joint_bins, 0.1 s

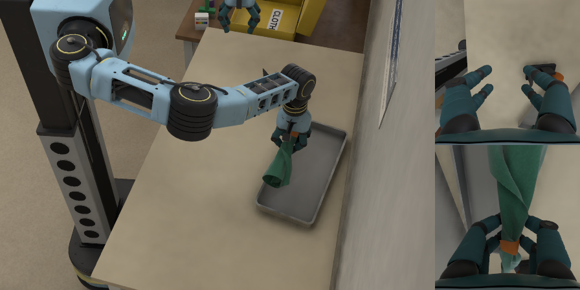R joints 89 29 -107 76 -91 71 62, 558 -154 96, 6 -2 -100, -97 24 -6, 0, tips 19 -1 131, 19 16 130, -19 12 132, -19 -5 131. L joints 92 60 -92 123 -89 89 64, 397 198 201, 0 0 -100, 100 -1 0, 49, tips 19 33 131, 19 -33 131, -19 -34 131, -19 33 131. Torso joints 811. Base. Camera 434 -1031 1145, -5 63 -77, 100 8 0

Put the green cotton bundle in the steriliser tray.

124 124 128 120 128 125 124 0 128 128 128 128 128 128 128 128 128 128 128 128 128 128 128 128 128 128 128 113 128 128 128 128 128 128 128 128 128 128 128 128 128 128 128 128
